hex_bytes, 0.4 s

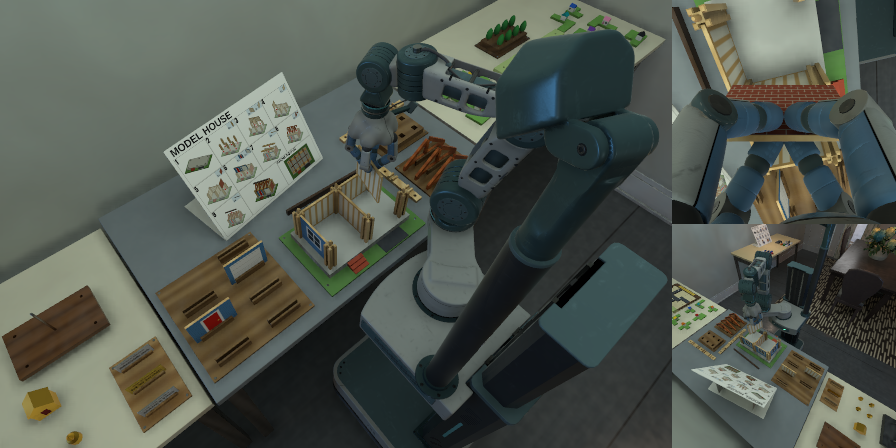R 81 748 692, 0 100 -1, -32 -1 -95, 9, tips 0 -14 156, 14 0 156, 0 14 156, -14 0 156. Base. Camera 1819, 0 82 57, 100 0 0

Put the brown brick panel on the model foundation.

9844888D08047FF582FFF800800800800800800800800800800800800800800800
